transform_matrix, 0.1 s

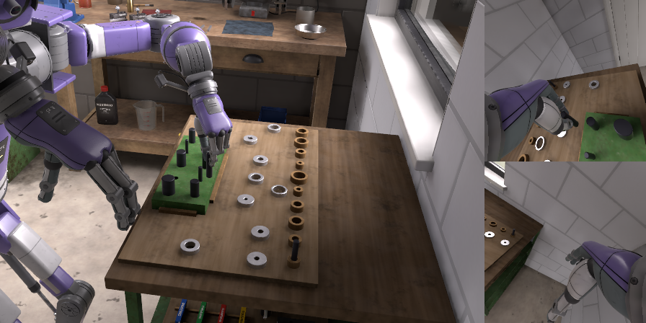R 457 -337 324, 0 0 -100, 100 0 0, 96, tips 15 -12 123, 21 106 124, 4 106 125, -13 107 122. L 486 117 134, 1 0 -100, -69 72 -1, 1, tips 15 -36 124, 16 -59 125, 7 -45 63, -10 -43 56. Base. Camera 742 -783 690, -17 84 -51, 97 22 4
right matrix: 0.000 1.000 -0.001 0.457 1.000 0.000 0.002 -0.337 0.002 -0.001 -1.000 0.324; gripper: 0.096; thumb: 0.015 -0.012 0.123; index: 0.021 0.106 0.124; middle: 0.004 0.106 0.125; ring: -0.013 0.107 0.122
left matrix: -0.724 -0.690 0.008 0.486 -0.690 0.724 -0.002 0.117 -0.005 -0.007 -1.000 0.134; gripper: 0.001; thumb: 0.015 -0.036 0.124; index: 0.016 -0.059 0.125; middle: 0.007 -0.045 0.063; ring: -0.010 -0.043 0.056
base: 0.000 0.000 0.000

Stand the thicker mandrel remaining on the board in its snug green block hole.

right matrix: 0.001 1.000 0.001 0.457 1.000 -0.001 0.000 -0.337 0.000 0.001 -1.000 0.325
left matrix: -0.747 -0.664 -0.005 0.436 -0.664 0.747 -0.001 0.137 0.004 0.002 -1.000 0.135; gripper: 0.000; thumb: 0.017 -0.050 0.119; index: 0.018 -0.046 0.120; ring: -0.010 -0.042 0.056
